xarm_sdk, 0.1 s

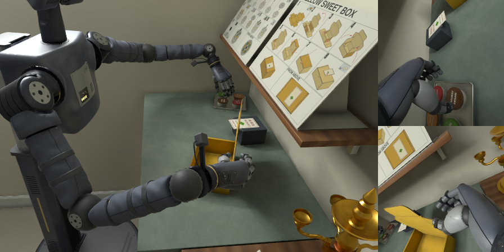R 626 -195 224, 7 95 -31, 100 -8 -1, 24, tips 15 27 125, 21 66 125, 4 66 125, -12 67 121, -28 69 109. L 595 513 87, 23 7 -97, -52 85 -6, 69, tips 15 -5 124, 21 -89 125, 4 -89 126, -13 -89 122, -27 -90 109. Base. Camera 546 -841 717, -7 85 -53, 99 11 4
right.set_servo_cartesian([626.0, -194.9, 224.5, -178.1, -71.9, 83.6])
right.set_gripper_position(210)
right.move_thumb(14.8, 27.3, 124.6)
right.move_index(20.9, 65.9, 125.4)
right.move_middle(4.0, 66.0, 125.1)
right.move_ring(-12.4, 67.1, 121.4)
right.move_little(-28.0, 69.2, 109.3)
left.set_servo_cartesian([595.0, 513.4, 87.4, -176.5, 13.6, -147.5])
left.set_gripper_position(607)
left.move_thumb(14.9, -5.0, 124.0)
left.move_index(21.2, -88.7, 125.1)
left.move_middle(3.8, -88.5, 125.6)
left.move_ring(-12.7, -89.3, 121.6)
left.move_little(-27.2, -90.3, 108.8)
base.move(0.0, 0.0, 0.0)

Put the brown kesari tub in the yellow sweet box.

right.set_servo_cartesian([625.9, -195.0, 224.3, -178.1, -71.9, 83.6])
right.set_gripper_position(214)
right.move_thumb(14.9, 27.1, 124.8)
right.move_index(20.9, 66.6, 125.8)
right.move_middle(4.0, 66.2, 125.2)
right.move_ring(-12.5, 66.7, 121.4)
right.move_little(-27.9, 69.7, 109.3)
left.set_servo_cartesian([595.1, 532.8, 78.2, -177.1, 15.1, -145.4])
left.move_thumb(14.9, -5.5, 124.5)
left.move_index(21.2, -88.3, 125.3)
left.move_middle(3.9, -88.6, 125.6)
left.move_ring(-12.7, -89.0, 121.5)
left.move_little(-27.3, -90.8, 108.9)
